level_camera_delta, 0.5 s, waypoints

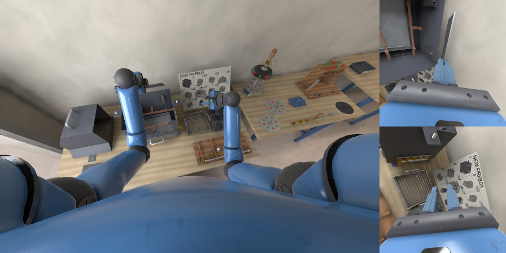R 85 596 503, -46 69 56, -2 -64 77, 23. L -254 507 532, -4 77 64, -16 -64 76, 3. Base. Camera 905, 0 88 48, 100 0 0

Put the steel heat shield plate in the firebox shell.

R497500500500500500500 L496500500501500500497 B501501501
